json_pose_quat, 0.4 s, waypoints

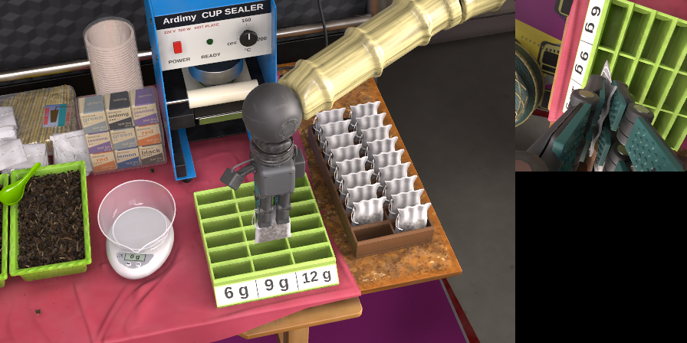R 665 -141 177, 1 0 -100, 66 -75 1, 6. Base. Camera 235 639 1274, 34 -58 -74, -87 -48 -2
{"arm": {"position": [0.665, -0.141, 0.177], "rotation": [0.002, 0.936, 0.352, 0.004], "gripper": 0.006}, "base": [0.000, 0.000, 0.000]}

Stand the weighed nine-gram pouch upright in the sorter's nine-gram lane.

{"arm": {"position": [0.666, -0.139, 0.131], "gripper": 0.005}}
